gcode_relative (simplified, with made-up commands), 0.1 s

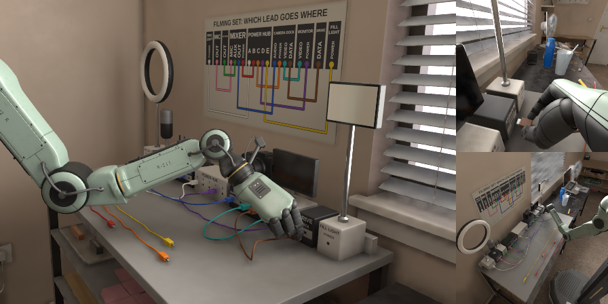R 733 -308 844, 51 6 -86, 7 -100 -3, 6, tips 21 39 149, 21 73 150, 8 54 76, -14 51 68. Base. Camera 209 -1006 1217, 44 87 -22, 89 -45 3

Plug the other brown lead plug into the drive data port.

G91 G1 X0.0 Y0.0 Z0.0 A0.0 B0.0 C0.0 S0.0
M100 (thumb) -0.2 2.4 -0.6
M100 (index) 0.5 -2.9 -0.6
M100 (middle) 0.0 0.0 0.9
M100 (ring) 1.0 0.0 0.7
